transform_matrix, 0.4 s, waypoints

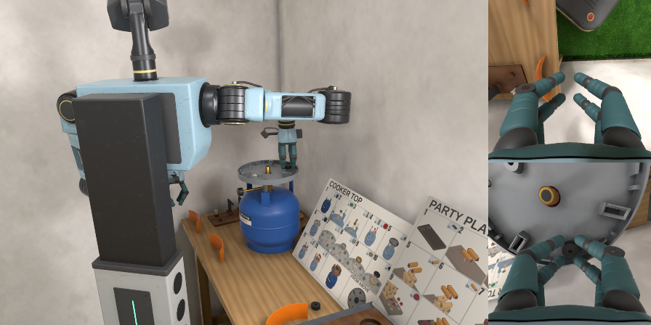R 436 -313 997, 0 0 -100, 96 28 0, 13, tips 18 -15 131, 19 15 131, -19 14 131, -19 -15 131. L 383 116 848, 0 0 -100, -57 82 0, 12, tips 18 14 131, 19 -14 131, -19 -14 131, -19 14 131. Base. Camera -959 -549 1466, 91 26 -31, 26 -97 -5
right matrix: -0.283 0.959 -0.002 0.436 0.959 0.283 0.000 -0.313 0.001 -0.002 -1.000 0.997; gripper: 0.013; thumb: 0.018 -0.015 0.131; index: 0.019 0.015 0.131; middle: -0.019 0.014 0.131; ring: -0.019 -0.015 0.131
left matrix: -0.825 -0.566 -0.005 0.383 -0.566 0.825 0.000 0.116 0.004 0.003 -1.000 0.848; gripper: 0.012; thumb: 0.018 0.014 0.131; index: 0.019 -0.014 0.131; middle: -0.019 -0.014 0.131; ring: -0.019 0.014 0.131
base: 0.000 0.000 0.000

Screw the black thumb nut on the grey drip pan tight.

right matrix: -0.432 0.902 -0.004 0.437 0.902 0.432 0.001 -0.313 0.002 -0.003 -1.000 0.995; middle: -0.019 0.015 0.131
